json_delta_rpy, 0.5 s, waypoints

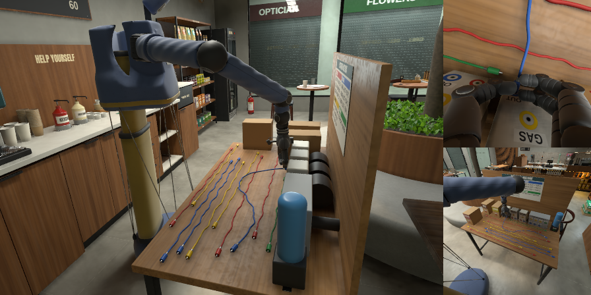R 796 -438 56, 7 -2 -100, 7 100 -1, 2, tips 0 -12 152, 15 13 155, -15 13 155. Base. Camera 543 -1743 637, -5 94 -34, 100 4 -5

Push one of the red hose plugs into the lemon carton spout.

{"arm": {"position": {"x": -45.7, "y": 30.7, "z": 37.5}, "rotation": {"roll": 0.3, "pitch": 0.4, "yaw": 7.7}, "grip": 0.12, "thumb": {"thumb_x": 0.0, "thumb_y": -9.8, "thumb_z": 6.1}, "index": {"index_x": 0.0, "index_y": 7.0, "index_z": 5.0}, "middle": {"middle_x": 0.0, "middle_y": 7.0, "middle_z": 5.0}}}
